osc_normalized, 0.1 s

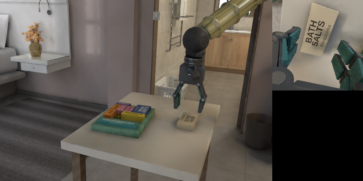R 656 -196 69, 1 1 -100, 100 5 1, 72. Camera 465 686 394, 39 -87 -30, -91 -42 3

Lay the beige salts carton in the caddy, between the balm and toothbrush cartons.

[-0.003, -0.002, -0.001, 0.000, 0.000, 0.000, -0.29]
